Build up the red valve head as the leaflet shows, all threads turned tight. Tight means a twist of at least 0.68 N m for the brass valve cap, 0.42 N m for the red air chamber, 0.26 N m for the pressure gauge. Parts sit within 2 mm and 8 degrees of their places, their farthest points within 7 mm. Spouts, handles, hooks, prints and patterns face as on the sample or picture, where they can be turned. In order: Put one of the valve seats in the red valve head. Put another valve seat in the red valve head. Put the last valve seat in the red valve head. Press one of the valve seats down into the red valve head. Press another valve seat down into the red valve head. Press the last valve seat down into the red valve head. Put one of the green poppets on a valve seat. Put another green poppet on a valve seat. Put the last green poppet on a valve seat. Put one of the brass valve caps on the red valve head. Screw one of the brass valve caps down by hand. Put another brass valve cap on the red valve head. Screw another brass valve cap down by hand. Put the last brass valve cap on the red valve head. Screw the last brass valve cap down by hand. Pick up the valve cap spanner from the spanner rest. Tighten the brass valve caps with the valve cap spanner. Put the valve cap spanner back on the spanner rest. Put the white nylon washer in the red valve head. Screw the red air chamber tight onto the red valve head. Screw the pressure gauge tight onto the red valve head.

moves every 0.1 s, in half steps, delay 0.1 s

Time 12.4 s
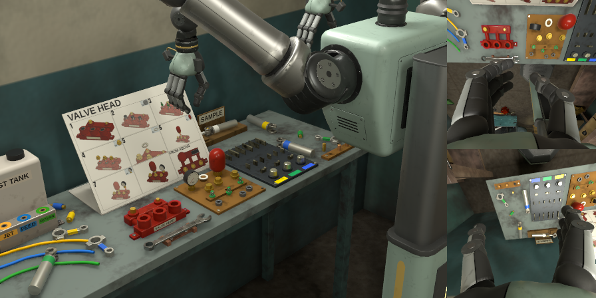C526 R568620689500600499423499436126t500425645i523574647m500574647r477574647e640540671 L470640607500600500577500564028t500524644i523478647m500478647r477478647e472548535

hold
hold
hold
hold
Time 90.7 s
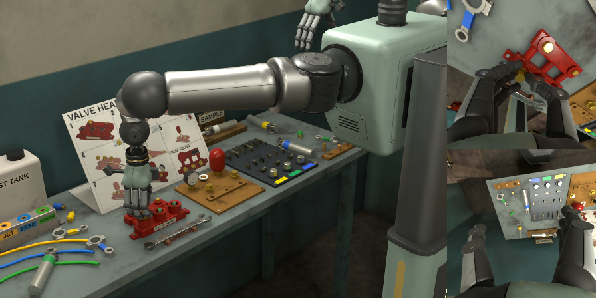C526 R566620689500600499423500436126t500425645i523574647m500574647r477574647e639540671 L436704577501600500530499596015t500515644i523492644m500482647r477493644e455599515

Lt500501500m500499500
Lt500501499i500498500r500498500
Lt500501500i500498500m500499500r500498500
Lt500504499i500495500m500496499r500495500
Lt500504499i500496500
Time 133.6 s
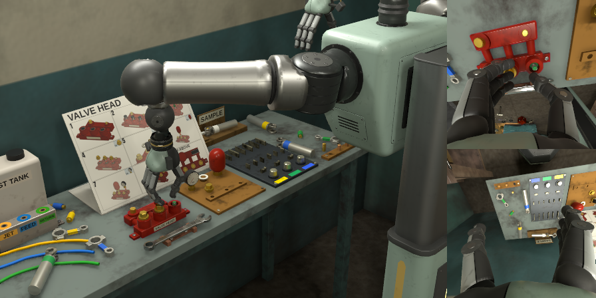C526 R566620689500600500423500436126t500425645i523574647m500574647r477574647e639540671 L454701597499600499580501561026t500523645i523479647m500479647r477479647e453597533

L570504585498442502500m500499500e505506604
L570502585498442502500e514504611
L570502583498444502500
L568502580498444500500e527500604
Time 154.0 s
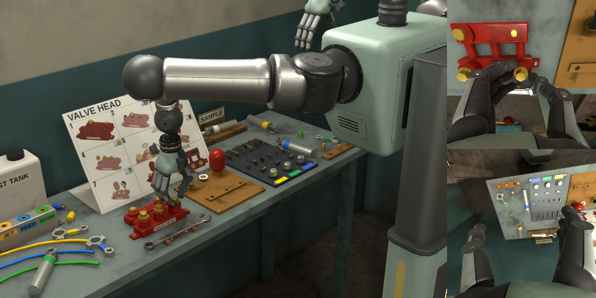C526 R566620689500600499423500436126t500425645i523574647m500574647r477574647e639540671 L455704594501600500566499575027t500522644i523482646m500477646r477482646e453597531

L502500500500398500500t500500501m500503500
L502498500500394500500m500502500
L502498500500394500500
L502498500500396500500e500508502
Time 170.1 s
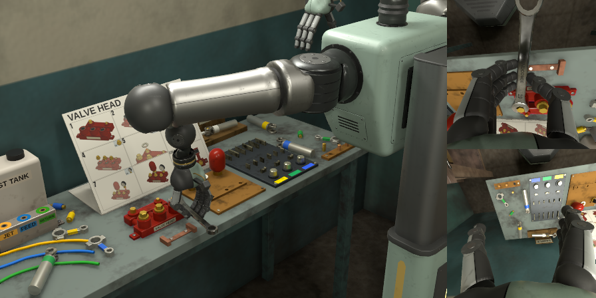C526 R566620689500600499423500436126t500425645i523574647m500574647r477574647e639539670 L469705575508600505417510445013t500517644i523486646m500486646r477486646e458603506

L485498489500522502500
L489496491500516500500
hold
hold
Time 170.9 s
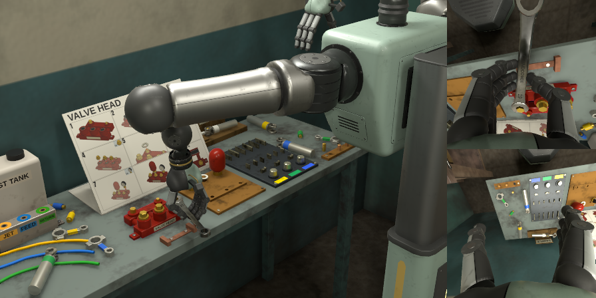C526 R566620689500600499423500436126t500425645i523574647m500574647r477574647e639539670 L467705574508600504412509454013t500517644i523486646m500486646r477485646e458603505

L508496503500490500500
L510498501
L510498495
L513496489
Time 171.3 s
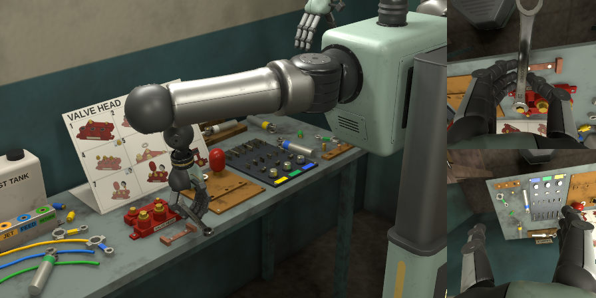C526 R566620689500600499423500436126t500425645i523574647m500574647r477574647e639539670 L468705574508600504414509450013t500517644i523486646m500486646r477486646e458603505

L519496483
L524498476
L526498474
L524498476
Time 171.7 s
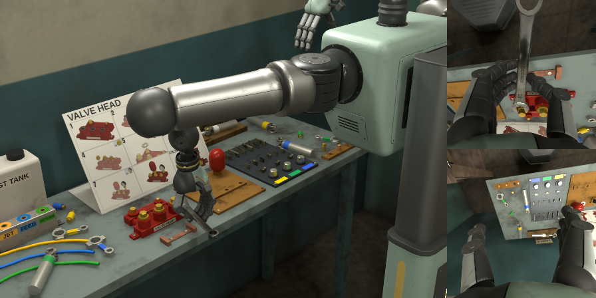C526 R566620689500600499423500436126t500425645i523574647m500574647r477574647e639539670 L473705569508600504414509450013t500517644i523486646m500486646r477486646e460604501

L519498483
L508496495
L496496506
L495496508
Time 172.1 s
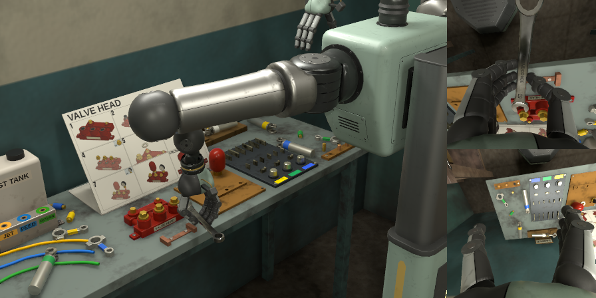C526 R566620689500600499423500436126t500425645i523574647m500574647r477574647e639539670 L474705568508600504414509450013t500517644i523486646m500486646r477486646e460604500

L498498504
hold
hold
L495496508
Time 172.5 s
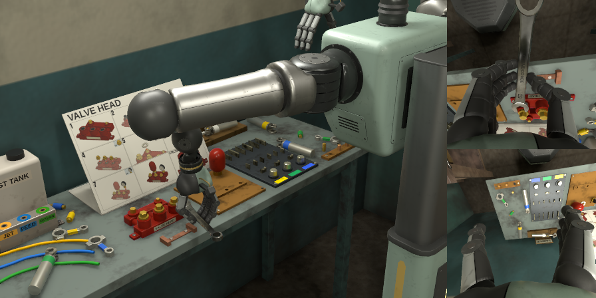C526 R566620689500600499423500436126t500425645i523574647m500574647r477574647e639539670 L474705569508600504414509450013t500517644i523486646m500486646r477486646e460604500

L485496517
L481496521500498500500
L483496517
L487496515
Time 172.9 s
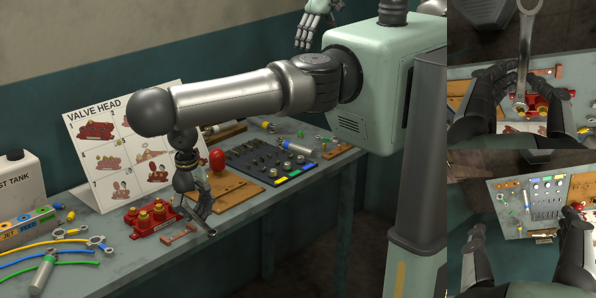C526 R566620689500600499423500436126t500425645i523574647m500574647r477574647e639539670 L469705573509600504414510449013t500517644i523486646m500486646r477485646e459604504

L489496513
L495498508
hold
hold
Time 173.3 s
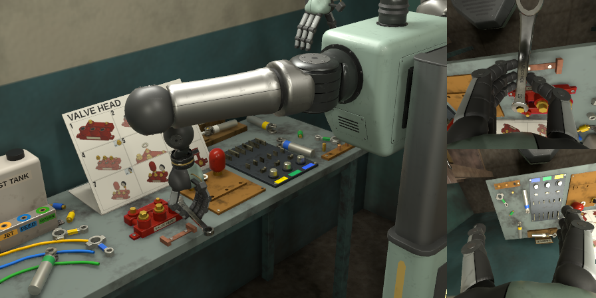C526 R566620689500600499423500436126t500425645i523574647m500574647r477574647e639539670 L468705574509600504414509449013t500517644i523486646m500486646r477485646e458603506

L502496500
L500496500500502502500
L496496496500508502500
L491498491500516500500
L489498489500520500500
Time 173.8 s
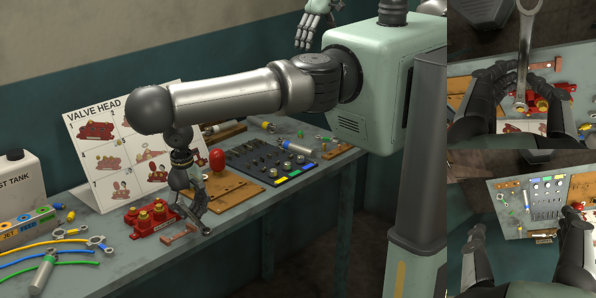C526 R566620689500600499423500436126t500425645i523574647m500574647r477574647e639539670 L466705573508600504410509456013t500517644i523486646m500486646r477485646e458603505

L489496491500520500500
L494496494500512500500
hold
hold
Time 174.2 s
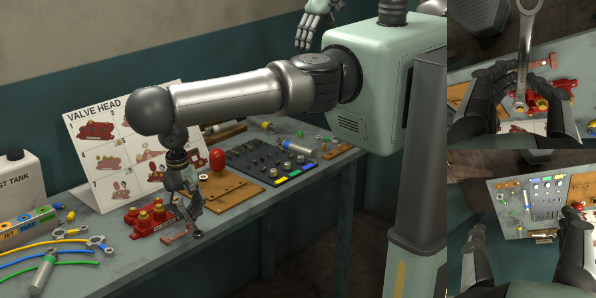C526 R566620689500600499423500436126t500425645i523574647m500574647r477574647e639539670 L465705573509600503407509463013t500517644i523486646m500486646r477485646e458603504

hold
L496498496500508500500
L489498493500518500500
L485496493500520500500
L486496495500518500500e498494504
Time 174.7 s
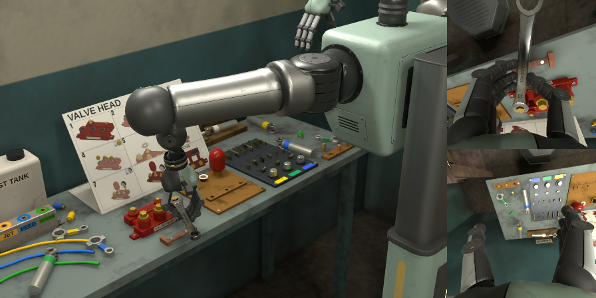C526 R566620689500600499423500436126t500425645i523574647m500574647r477574647e639539670 L463705572509600502405509471013t500517644i523486646m500486646r477486646e458603504

L494498496500512500500e496494506
L500498500
L502496500
hold
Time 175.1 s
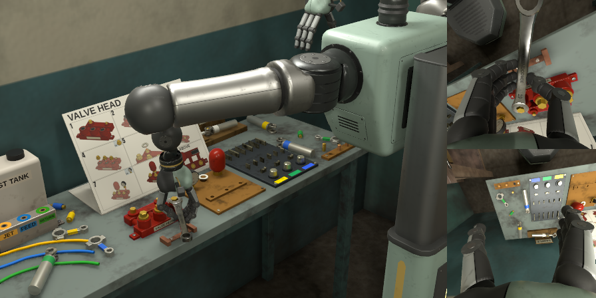C526 R566620689500600499423500436126t500425645i523574647m500574647r477574647e639539670 L462705571510600502403510478013t500517644i523486646m500486646r477486646e458603505

L500496500500502502500
L496498498500508502500
L490498497500514500500
L486496497500518500500
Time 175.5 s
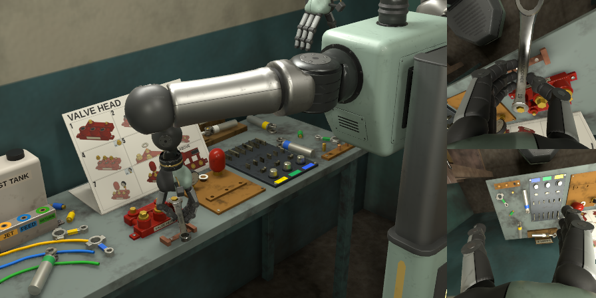C526 R566620689500600499423500436126t500425645i523574647m500574647r477574647e639539670 L460705571509600501402509483013t500517644i523486646m500486646r477485646e458603505

L488496497500520500500
L494498498
L498498498
hold
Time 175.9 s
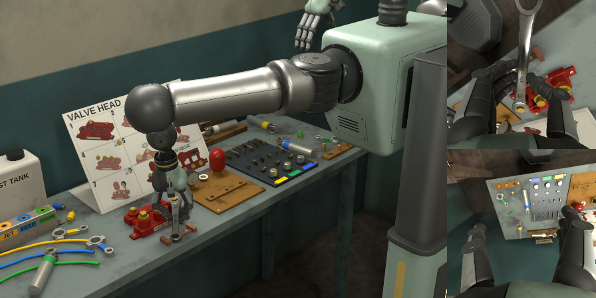C526 R566620689500600499423500436126t500425645i523574647m500574647r477574647e639539670 L458705571509600501401509492013t500517644i523486646m500486646r477485646e458602505

hold
L490496499500516500500
L480496499500528500500
L484496499500520500500
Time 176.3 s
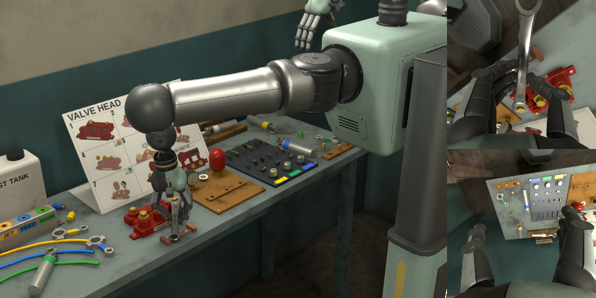C526 R566620689500600499423500436126t500425645i523574647m500574647r477574647e639539670 L456705570510600500400510502013t500516644i523485646m500485646r477486646e458602506

hold
Lt500483493i500512496m500512495
hold
L498498500500502502500
L490498501500512502500
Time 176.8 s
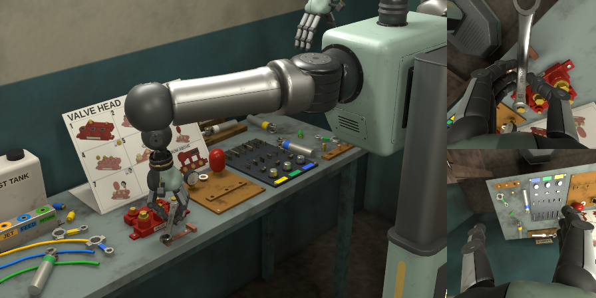C526 R566620689500600499423500436126t500425645i523574647m500574647r477574647e639539670 L455705570510600499401510506013t500516644i523485646m500485646r477485646e458602506

L482498501500520500500
L486496501500514500500
hold
hold
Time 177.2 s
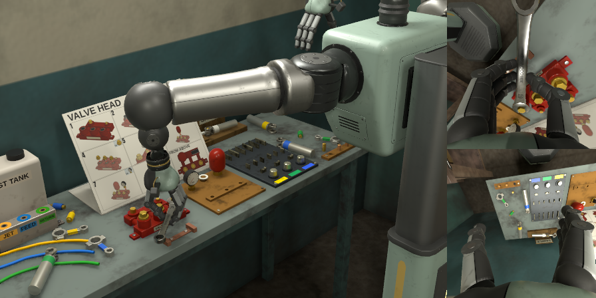C526 R566620689500600499423500436126t500425645i523574647m500574647r477574647e639539670 L453705570510600498402510515013t500516644i523485647m500485647r477485646e457602507

hold
L492498501502508502500
L488498501502514502500
L490496501
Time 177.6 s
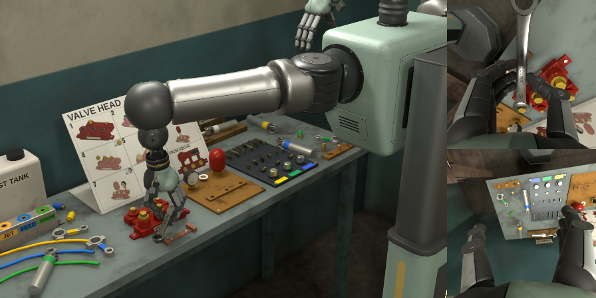C526 R566620689500600499423500436126t500425645i523574647m500574647r477574647e639539670 L452705571509600498402509520013t500516644i523484647m500485647r477486646e457602508

hold
hold
L504496500500490500500
L512498499500482500500
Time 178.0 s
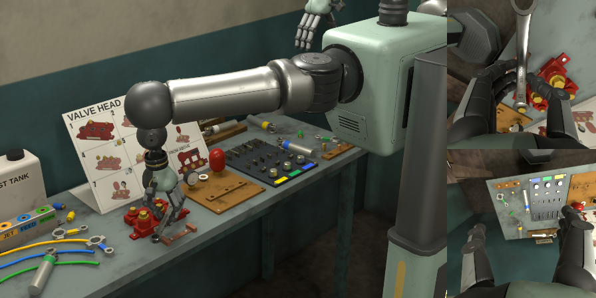C526 R566620689500600499423500436126t500425645i523574647m500574647r477574647e639539670 L452705571509600498402509518013t500516644i523485647m500485646r477485646e457602508

L512498495
L507496491500496502500
L505496484
L506496477
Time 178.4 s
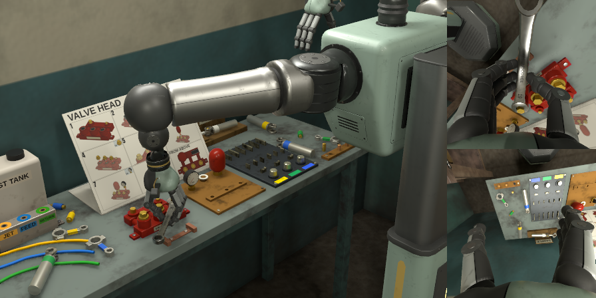C526 R566620689500600499423500436126t500425645i523574647m500574647r477574647e639539670 L453705569509600499401509513013t500517644i523486646m500486646r477485646e458602505

L508498469
L510498465500498498500
L520496475500490498500
L531496488500478500500
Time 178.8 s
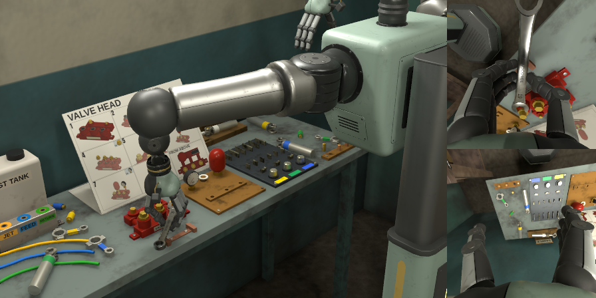C526 R566620689500600500423500436126t500425645i523574647m500574647r477574647e639539670 L456705562510600499401510507013t500517644i523486646m500486646r477485646e460603499

L548496497500464502500
L562496504500452502500
L569498509500444500500
L565498518500440500500e495498508
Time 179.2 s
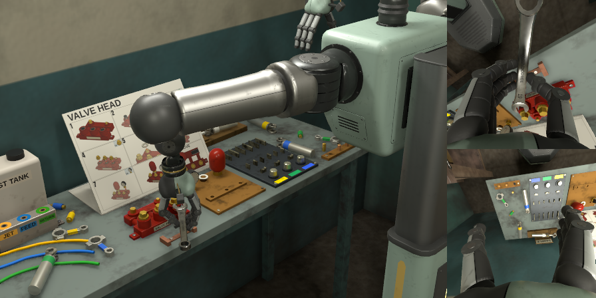C526 R566620689500600499423500436126t500425645i523574647m500574647r477574647e639539670 L467705563509600502403509477013t500517644i523486646m500486646r477485646e462604496

L560498528500440500500e488496523
L557496536502440500500e484496535
L549498543502442500500
L539496547502444500500
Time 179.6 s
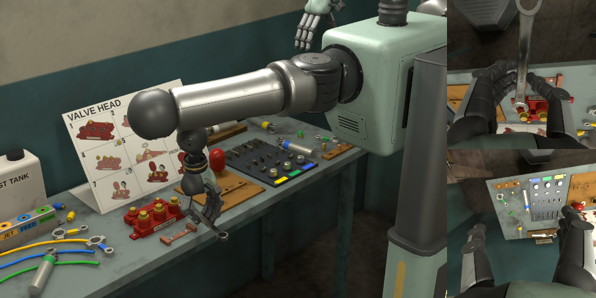C526 R566620689500600499423500436126t500425645i523574647m500574647r477574647e639539670 L479705571507600505422509438013t500517644i523486646m500486646r477485646e459603503

L529496542500456498500
L516498529500472498500
L507498514500486500500
hold
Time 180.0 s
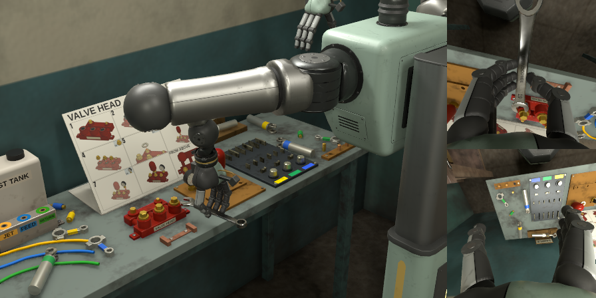C526 R566620689500600499423500436126t500425645i523574647m500574647r477574647e639539670 L482705578506600506439509421013t500517644i523486646m500486646r477485646e456604510

hold
L502496500502500500500
hold
L500498500
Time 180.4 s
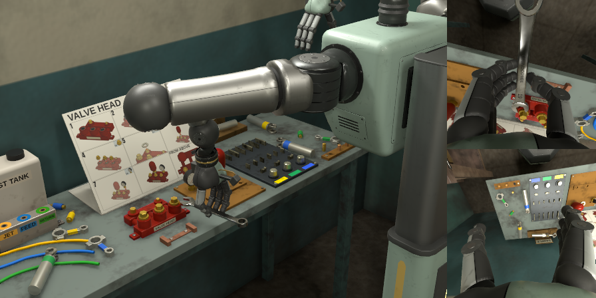C526 R566620689500600499423500436126t500425645i523574647m500574647r477574647e639539670 L482704578506600507439509421013t500517644i523486646m500486646r477485646e456604510

L488498505
L479498510
L477496510
L478498508
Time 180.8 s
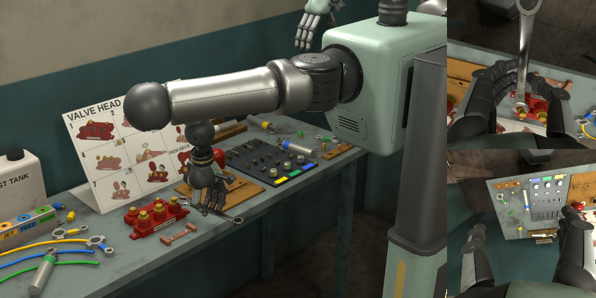C526 R566620689500600499423500436126t500425645i523574647m500574647r477574647e639539670 L478705579506600507439509421013t500517644i523486646m500486646r477485646e456604510

L480498507
L484496507
L492496505
hold
